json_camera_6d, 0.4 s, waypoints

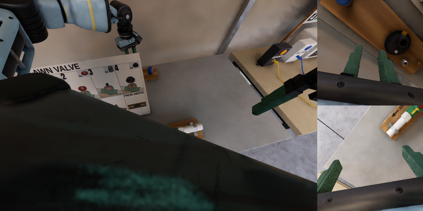R 262 27 206, 0 48 88, -93 -33 18, 110. L -154 -279 616, 0 48 88, -78 55 -29, 30. Base. Head 22 62. Camera 536, 0 -47 -88
{"right": {"position": [0.262, 0.027, 0.206], "rotation": [-0.372, 0.817, -0.441, -0.928, -0.327, 0.177], "gripper": 0.110}, "left": {"position": [-0.154, -0.279, 0.616], "rotation": [0.623, 0.687, -0.374, -0.782, 0.550, -0.293], "gripper": 0.030}, "base": [0.000, 0.000, 0.000], "head": [0.382, 1.083]}

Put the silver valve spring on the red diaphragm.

{"right": {"position": [0.262, 0.027, 0.207], "rotation": [-0.372, 0.816, -0.442, -0.928, -0.327, 0.178], "gripper": 0.110}, "left": {"position": [-0.291, -0.225, 0.653], "rotation": [0.623, 0.687, -0.374, -0.782, 0.548, -0.297], "gripper": 0.030}, "base": [0.000, 0.000, 0.000], "head": [0.382, 1.083]}
